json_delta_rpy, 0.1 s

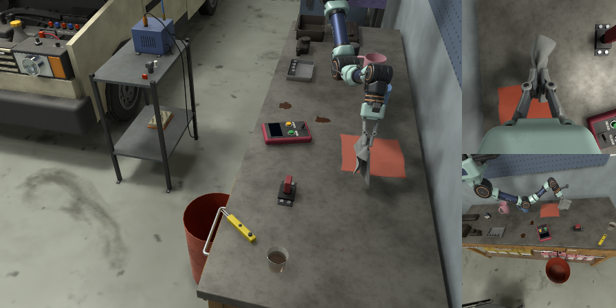R 643 195 1064, 54 2 -84, 3 -100 0, 7. Base. Camera 1787 15 1911, -74 -20 -64, -25 97 -1

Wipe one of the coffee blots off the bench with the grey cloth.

{"arm": {"grip": 0.08}, "base": {"forward": -30.1, "left": -9.2, "turn_left": 0.0}}
